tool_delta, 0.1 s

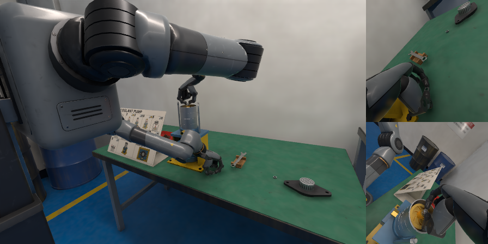R 12 147 846, 1 100 0, -85 1 53, 0, tips 16 34 107, 25 57 109, 6 44 68, -13 40 60. L 106 457 702, 0 100 1, -85 1 -53, 1, tips 17 -33 107, 25 -57 109, 6 -45 63, -14 -42 57. Base. Camera 456, -2 27 96, 100 8 0

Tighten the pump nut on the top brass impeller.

R499496502500500543499t502508497i500492496m500500498r500501498 L500500502500500500499t501493498i500507497m500500500r500501500 B500500500
